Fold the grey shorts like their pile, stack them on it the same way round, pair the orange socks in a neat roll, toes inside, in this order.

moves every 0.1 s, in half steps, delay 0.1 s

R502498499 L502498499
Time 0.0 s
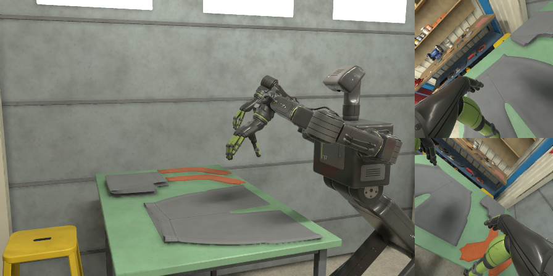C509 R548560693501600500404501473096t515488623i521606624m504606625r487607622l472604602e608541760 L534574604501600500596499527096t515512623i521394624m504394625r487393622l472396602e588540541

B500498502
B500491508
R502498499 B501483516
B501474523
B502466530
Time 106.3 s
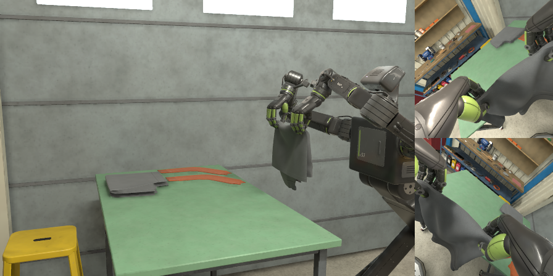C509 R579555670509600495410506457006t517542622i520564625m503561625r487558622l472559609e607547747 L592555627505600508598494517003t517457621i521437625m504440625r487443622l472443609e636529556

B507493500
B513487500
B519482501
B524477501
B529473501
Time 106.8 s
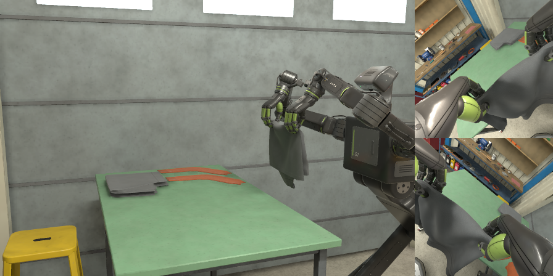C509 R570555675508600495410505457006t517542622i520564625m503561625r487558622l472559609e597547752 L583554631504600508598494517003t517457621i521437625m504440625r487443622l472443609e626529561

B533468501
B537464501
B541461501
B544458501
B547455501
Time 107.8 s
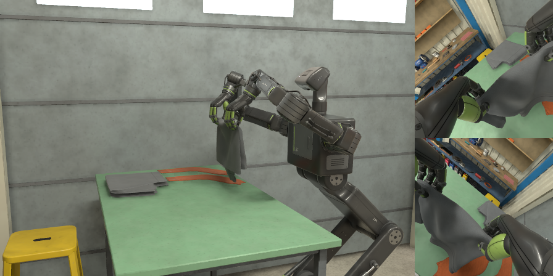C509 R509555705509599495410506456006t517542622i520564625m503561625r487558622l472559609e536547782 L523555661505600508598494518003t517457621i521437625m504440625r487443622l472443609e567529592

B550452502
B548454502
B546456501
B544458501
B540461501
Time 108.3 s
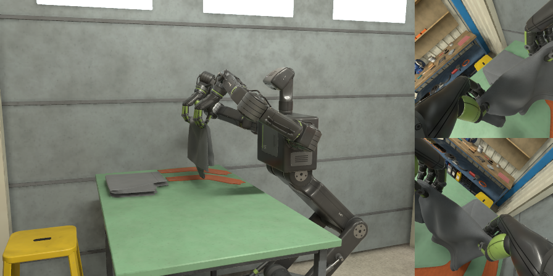C509 R477555721509599495411506455006t517542622i520564625m503561625r487558622l472559609e503547798 L491555677505600508598494518003t517457621i521437625m504440625r487443622l472443609e536529607

B537464501
B533469501
B528473501
B522478501
B518483500
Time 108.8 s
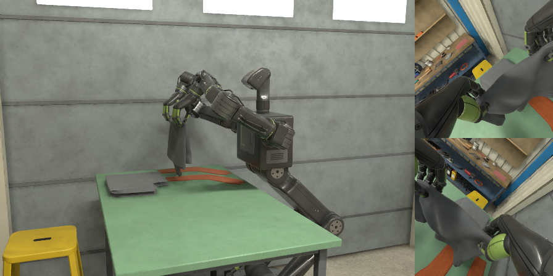C509 R456555731509599495411506455006t517542622i520564625m503561625r487558622l472559609e482547808 L470555687505600508598494519003t517457621i521437625m504440625r487443622l472443609e516529618

B513489500
B507494500
hold
hold
hold
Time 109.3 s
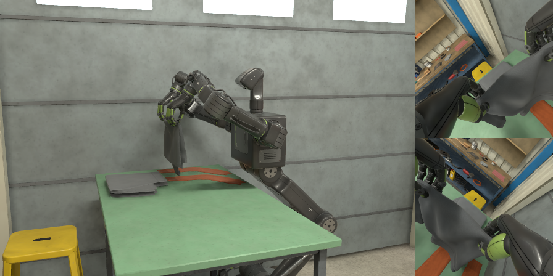C509 R452555733509600495411506455006t517542622i520564625m503561625r487558622l472559609e478547810 L466554689504600508598494519003t517457621i521437625m504440625r487443622l472443609e511529619

hold
hold
hold
hold
hold
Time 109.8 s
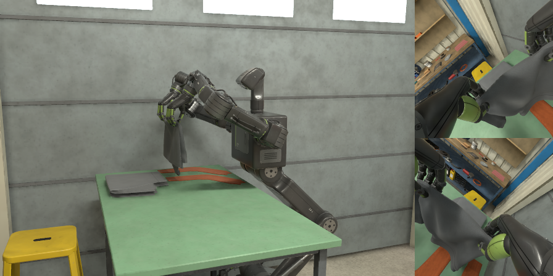C509 R451555733509599495411506455006t517542622i520564625m503561625r487558622l472559609e478547810 L466555689505600508598494519003t517457621i521437625m504440625r487443622l472443609e511529620

R503496498
hold
R502498499 L502498499
hold
hold
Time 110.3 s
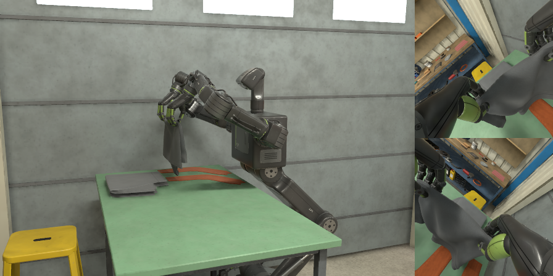C509 R451555733509600495411506455006t517542622i520564625m503561625r487558622l472559609e478547810 L466555689504600508598494519003t517457621i521437625m504440625r487443622l472443609e511529620

hold
hold
hold
hold
hold
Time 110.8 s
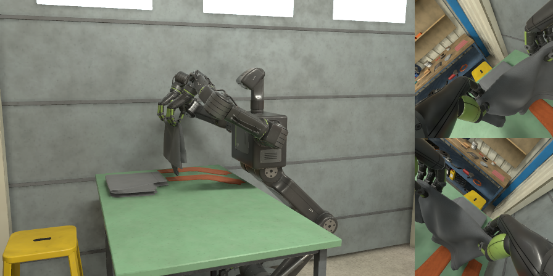C509 R451555733509600495411506455006t517542622i520564625m503561625r487558622l472559609e478547810 L466555689504600508598494519003t517457621i521437625m504440625r487443622l472443609e511529620

hold
hold
hold
hold
hold
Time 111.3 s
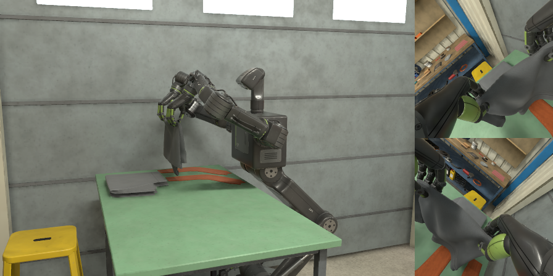C509 R451555733509600495411506455006t517542622i520564625m503561625r487558622l472559609e478547810 L466555689504600508598494519003t517457621i521437625m504440625r487443622l472443609e511529620

hold
hold
hold
hold
hold
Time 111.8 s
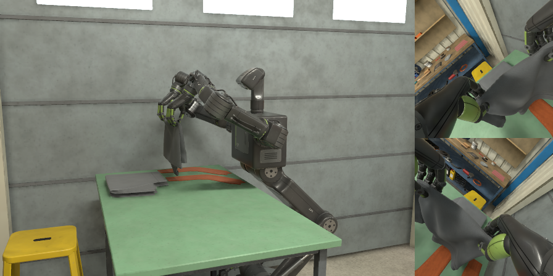C509 R451555733509600495411506455006t517542622i520564625m503561625r487558622l472559609e478547810 L466555689504600508598494519003t517457621i521437625m504440625r487443622l472443609e511529620

hold
hold
R493498493 L493500493
R483500487502500499500 L483502487502500499500
R475504482501500497500 L477504481501500497500
R472506482501500497500 L473506479501500497500
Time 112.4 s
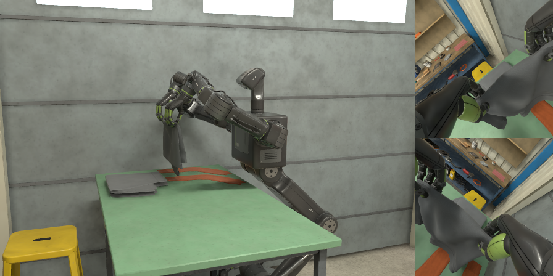C509 R448556731510599496411507455006t517542622i520564625m503561625r487558622l472559609e476547808 L463556687506600508598493519003t517457621i521437625m504440625r487443622l472443609e511530619

R472508482501500497500 L472510482
R472510482501500497500 L473512483502500499500
R472514485501500497500 L473516483502500496500
R471518487501500497500 L472518485
R472524489502500499500l500499500 L472526489502500499500
